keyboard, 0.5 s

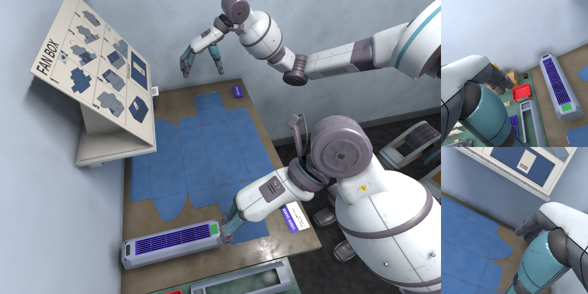R -82 538 800, -6 100 -7, -99 -7 -15, 119, tips 21 -14 152, 30 130 154, 6 130 154. L 63 510 194, 0 100 0, 90 0 43, 119, tips 22 14 152, 30 -130 154, 6 -130 154. Base. Camera 846, -2 79 61, 100 3 0

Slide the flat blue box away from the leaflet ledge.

B -27 -82 2.7
